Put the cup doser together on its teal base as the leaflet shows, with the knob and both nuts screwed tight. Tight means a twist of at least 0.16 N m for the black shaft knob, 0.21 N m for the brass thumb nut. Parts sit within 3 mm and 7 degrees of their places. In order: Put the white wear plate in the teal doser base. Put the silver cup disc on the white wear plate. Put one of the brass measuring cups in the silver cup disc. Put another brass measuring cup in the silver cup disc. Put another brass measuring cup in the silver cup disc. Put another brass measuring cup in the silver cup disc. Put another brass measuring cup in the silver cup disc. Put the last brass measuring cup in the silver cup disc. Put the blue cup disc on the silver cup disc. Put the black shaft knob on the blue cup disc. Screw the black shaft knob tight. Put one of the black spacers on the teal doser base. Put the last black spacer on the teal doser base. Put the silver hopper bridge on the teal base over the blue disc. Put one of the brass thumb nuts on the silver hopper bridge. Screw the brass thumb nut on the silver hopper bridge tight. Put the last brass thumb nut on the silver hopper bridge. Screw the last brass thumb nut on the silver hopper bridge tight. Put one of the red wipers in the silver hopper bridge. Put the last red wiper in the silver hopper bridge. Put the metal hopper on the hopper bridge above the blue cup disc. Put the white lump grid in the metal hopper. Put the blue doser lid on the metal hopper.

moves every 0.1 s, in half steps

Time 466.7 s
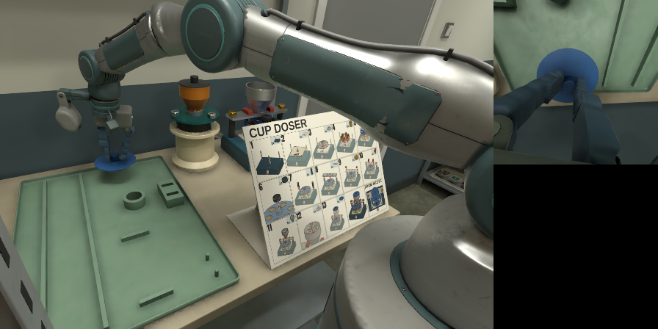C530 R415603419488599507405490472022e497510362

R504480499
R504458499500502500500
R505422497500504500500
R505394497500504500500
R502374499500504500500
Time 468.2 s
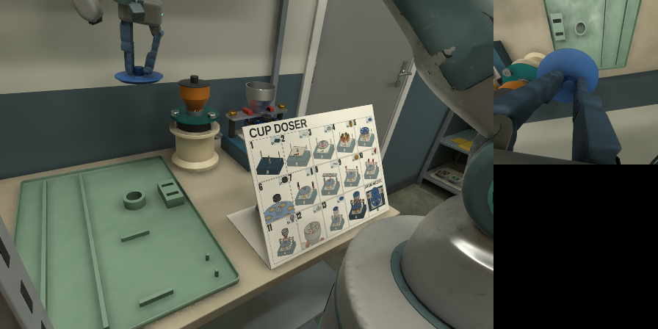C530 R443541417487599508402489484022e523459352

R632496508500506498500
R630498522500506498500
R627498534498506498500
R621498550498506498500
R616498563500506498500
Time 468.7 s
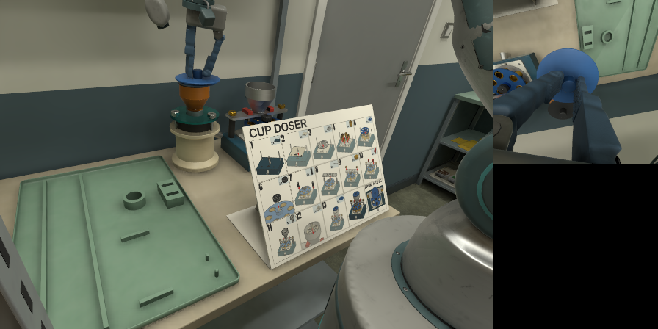C530 R476541424488599508401489490022e542446350

R610498573500506498500
R602498581500506500500
R591498593500506500500
R582498601500506498500
R568498610500506498500
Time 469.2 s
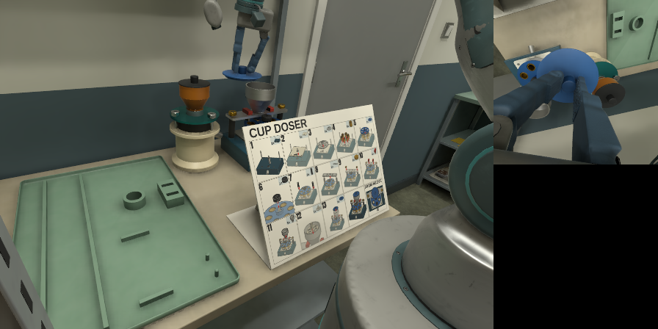C530 R501541447488599507401489495022e550449361

R557500617502506498500
R546500620502506500500
R537498621502506500500
R531506614502506500500
R528516604502506500500
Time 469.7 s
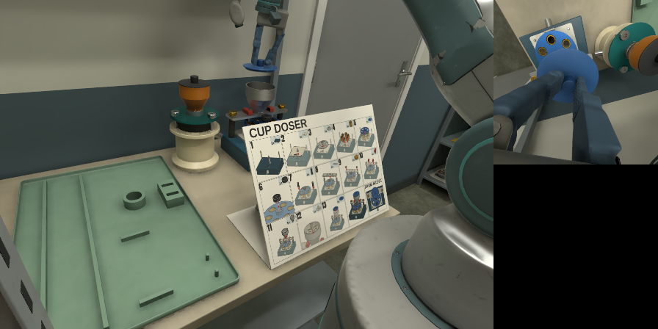C530 R514542478489599507401489500022e552470383

R521534576
R509556536502504500500
R500558504
R498540494
R498518494
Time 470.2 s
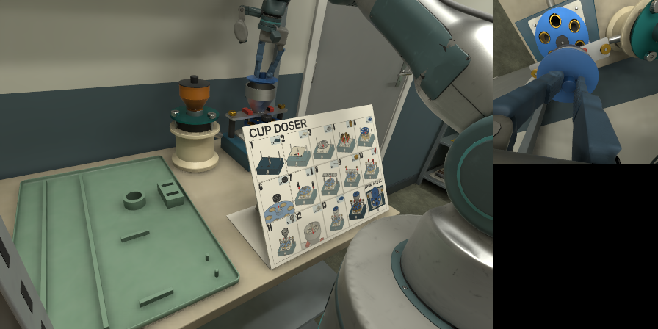C530 R517554489489599508401489503022e552484392

R500506496
R500500496
hold
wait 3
R496498492
hold
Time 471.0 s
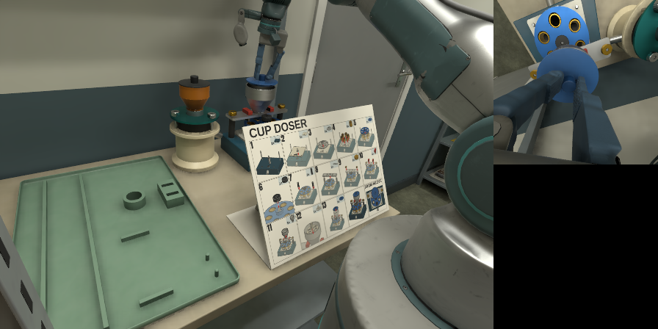C530 R516556489489599508401489503022e552484392

hold
hold
R500496496
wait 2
R500502496502500502500
R500506496
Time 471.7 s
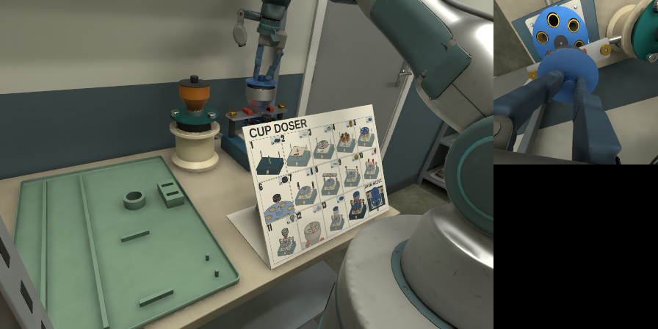C530 R516556489489599509401488503022e551484392

R500508496
R498510496
R498510496
R500506496
hold
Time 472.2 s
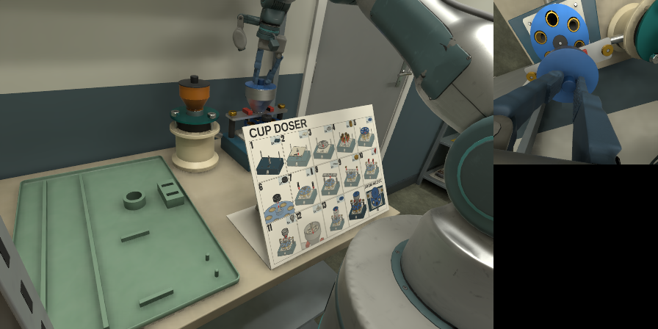C530 R516559489488599509401488503022e551484392

hold
R500498496500500500515
R500498496500500500509
R500496496
hold
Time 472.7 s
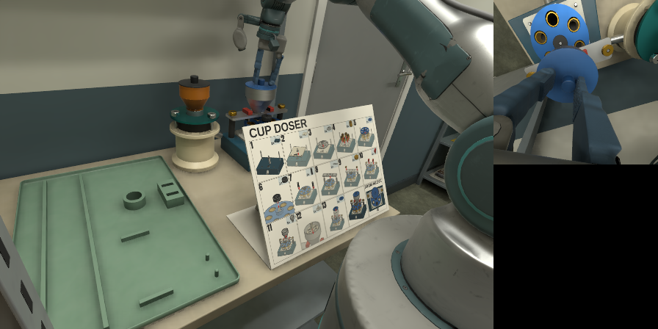C530 R516559489488599509401488503031e552484392

hold
hold
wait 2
R498480494
R500462490502500500519
R509442468
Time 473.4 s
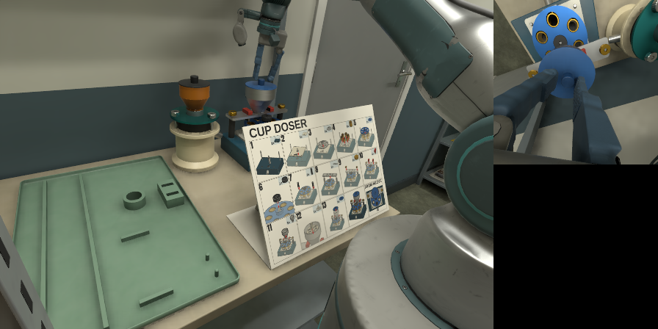C530 R516554488488599510401488503031e552482391

R520434439
R531440413
R536458398
R532472405
R525480423
